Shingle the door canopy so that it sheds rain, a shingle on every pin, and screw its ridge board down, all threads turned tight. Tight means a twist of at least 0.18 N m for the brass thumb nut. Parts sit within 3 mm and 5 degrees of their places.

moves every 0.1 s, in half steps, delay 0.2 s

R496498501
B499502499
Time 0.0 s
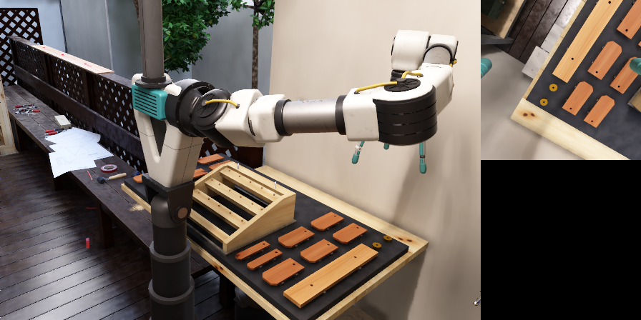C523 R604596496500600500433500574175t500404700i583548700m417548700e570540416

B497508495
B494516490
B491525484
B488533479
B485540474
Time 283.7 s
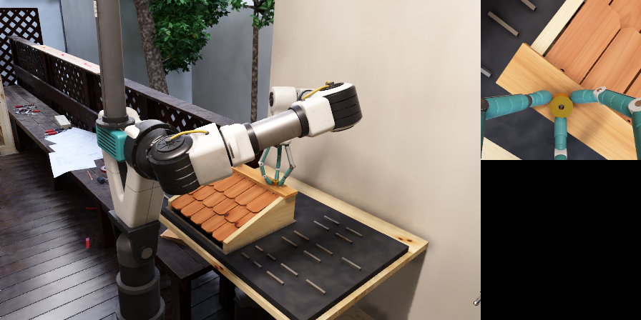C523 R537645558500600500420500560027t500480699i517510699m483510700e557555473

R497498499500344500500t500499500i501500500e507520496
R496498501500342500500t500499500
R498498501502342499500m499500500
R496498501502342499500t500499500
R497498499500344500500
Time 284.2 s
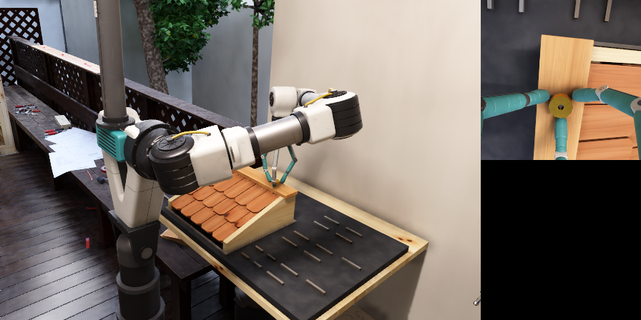C523 R537645558499600500407499464032t500478699i520511699m480512700e558560473

R497498499500344500500
R497498499500344500500e505518497
R496498501500342500500
R496498501500342500500
R496498501500342500500
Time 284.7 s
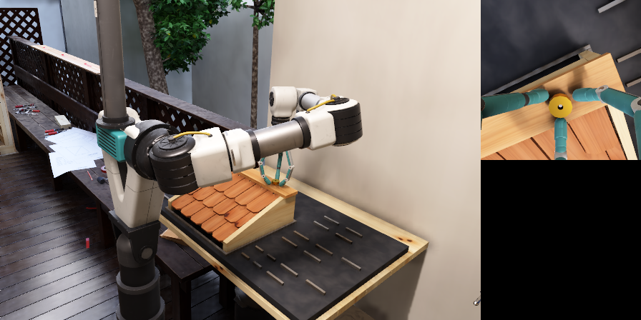C523 R537645558499600500482500402033t500477699i520511699m480511700e559564473

R496498501500342500500e503514498
R498498501500342500500
R498496501502344499500
R498498501500344500500
R497498499500344500500
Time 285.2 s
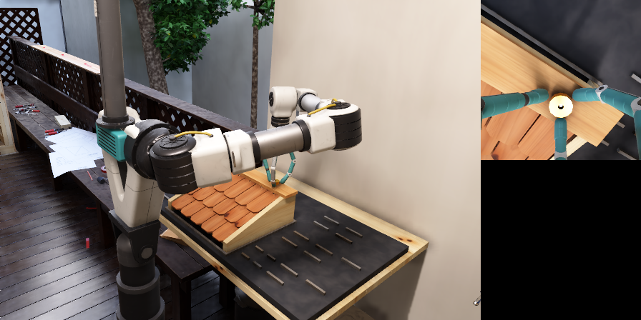C523 R537645558500600500575500434033t500477699i520511699m480511700e560566473

R497498499500342500500e502510499
R497498499500342500500
R497498499500342500500
R496498501500344500500
R496498501500344500500
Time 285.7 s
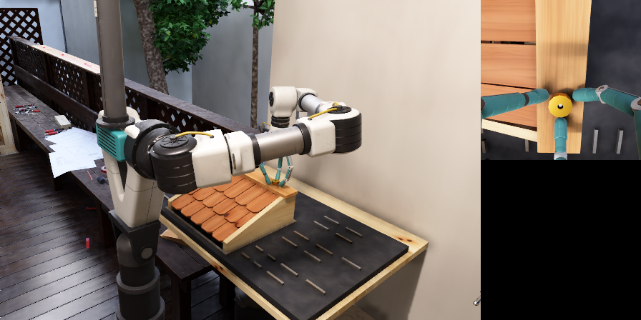C523 R537645558500600500596500530033t500477699i520511699m480511700e560569473

R496498501500350500500
R497498499500388500500
R497498499500432500500
hold
hold
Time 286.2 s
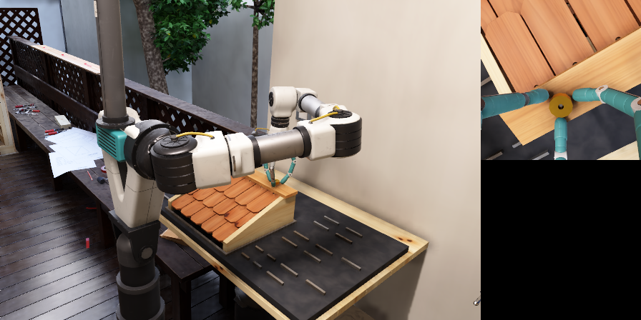C523 R537645558500600500529500596033t500477699i520511699m480511700e560571473

hold
hold
R497498499500502500500t500502500i498499500m503498500
R497498499500504500500t500508500i496498500m505497500
R496498501500510500500t500509500
R496498501500520500500t500504500i496498500m505497500
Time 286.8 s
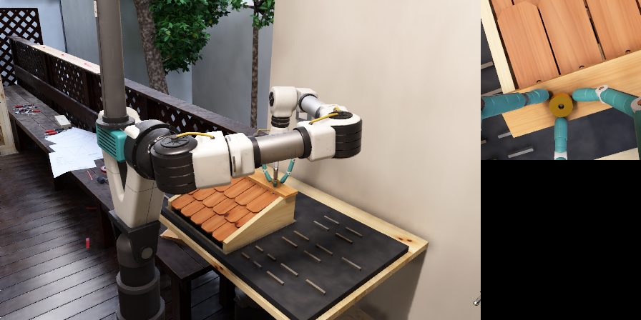C523 R537645558500600500516500599033t500477699i520511699m480511700e561572473

R497498502499558498500t500502499i497498499m504498499e498490501
R497498502499596498500t500508497i489494496m512493496
R498498501499630498500t500512496i485492495m515491494
R497498499500646500500i485494495
R497498499500652500500m513490494
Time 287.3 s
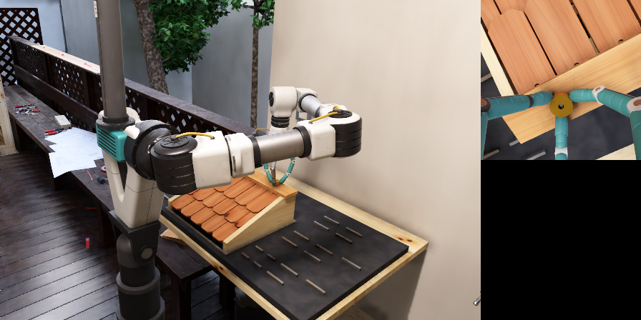C523 R537645558500600500546500589022t500483699i517508699m486509700e560570473

R497498499500656500500e499486496
R498498501500656500500
R498498501502656499500
R497498499502656499500
R497498499500656500500
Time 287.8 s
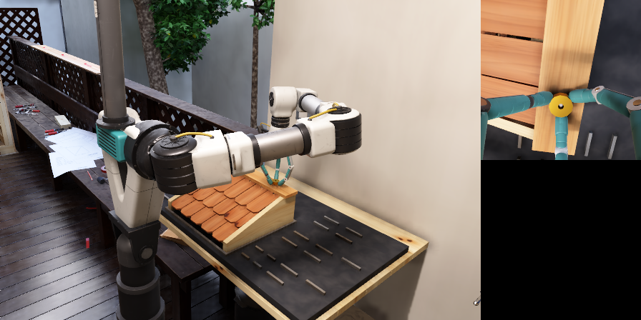C523 R537646558500600500598500520022t500483699i516508699m486509699e560568473

R497498499500656500500
R498498501500656500500e497484499
R498498501499656498500
R498498501499658498500i486495495m513489494
R497498499500658500500
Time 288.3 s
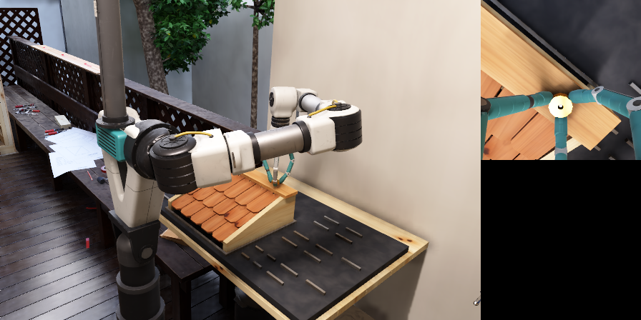C523 R537646558499600500569500428022t500483699i516508699m485509699e560567472

R497496499500658500500
R497496499500656500500
R496498501500656500500i487494496e496480501
R496498501500656500500
R496498501500656500500
